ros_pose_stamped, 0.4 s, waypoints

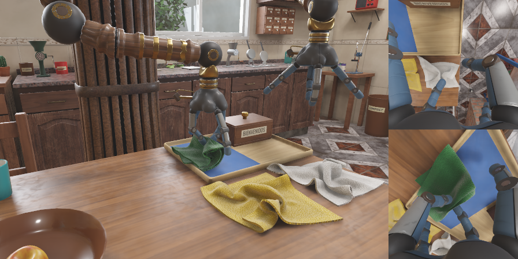R 432 157 74, 0 0 -100, -1 100 0, 10, tips 0 -16 177, 115 0 177, -2 13 175, -115 0 177. L 575 477 213, -1 0 -100, -71 70 1, 65, tips 0 43 179, 147 0 157, 0 -42 179, -145 0 158. Base. Camera 1167 -307 389, -83 47 -30, 49 87 0
right_pose: {position: {x: 0.4322, y: 0.1574, z: 0.0745}, orientation: {x: -0.003, y: 1.000, z: -0.002, w: 0.001}}
right_gripper: {position: 0.0098}
right_thumb: {thumb_x: 0.0000, thumb_y: -0.0162, thumb_z: 0.1768}
right_index: {index_x: 0.1150, index_y: 0.0000, index_z: 0.1766}
right_middle: {middle_x: -0.0024, middle_y: 0.0131, middle_z: 0.1750}
right_ring: {ring_x: -0.1148, ring_y: 0.0000, ring_z: 0.1769}
left_pose: {position: {x: 0.5751, y: 0.4773, z: 0.2131}, orientation: {x: 0.387, y: -0.922, z: -0.003, w: 0.002}}
left_gripper: {position: 0.0652}
left_thumb: {thumb_x: 0.0000, thumb_y: 0.0426, thumb_z: 0.1788}
left_index: {index_x: 0.1466, index_y: 0.0000, index_z: 0.1570}
left_middle: {middle_x: 0.0003, middle_y: -0.0422, middle_z: 0.1789}
left_ring: {ring_x: -0.1454, ring_y: 0.0001, ring_z: 0.1582}
base: {forward: 0.0000, left: 0.0000, turn_left: 0.000}

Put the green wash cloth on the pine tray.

right_pose: {position: {x: 0.4329, y: 0.1977, z: 0.0543}, orientation: {x: -0.003, y: 1.000, z: 0.000, w: 0.002}}
right_gripper: {position: 0.0000}
right_thumb: {thumb_x: 0.0000, thumb_y: -0.0088, thumb_z: 0.1724}
right_index: {index_x: 0.1151, index_y: 0.0000, index_z: 0.1765}
right_middle: {middle_x: 0.0000, middle_y: 0.0035, middle_z: 0.1698}
right_ring: {ring_x: -0.1149, ring_y: 0.0000, ring_z: 0.1768}
left_pose: {position: {x: 0.5751, y: 0.4772, z: 0.2132}, orientation: {x: 0.387, y: -0.922, z: -0.003, w: 0.003}}
left_thumb: {thumb_x: 0.0000, thumb_y: 0.0421, thumb_z: 0.1788}
left_index: {index_x: 0.1464, index_y: 0.0000, index_z: 0.1572}
left_middle: {middle_x: 0.0003, middle_y: -0.0414, middle_z: 0.1788}
left_ring: {ring_x: -0.1462, ring_y: 0.0002, ring_z: 0.1576}
base: {forward: 0.0001, left: 0.0000, turn_left: 0.000}
